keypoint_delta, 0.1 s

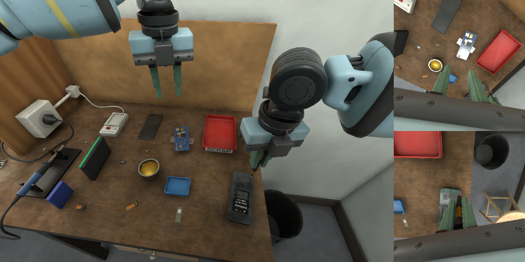R 142 331 230, 0 100 0, 99 0 12, 12. L -65 213 343, 0 100 0, 98 0 22, 32. Base. Head 8 45. Camera 409, 0 71 71, 100 0 0

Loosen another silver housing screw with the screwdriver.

R500504500515500491486500506 L500500500500500501500500501
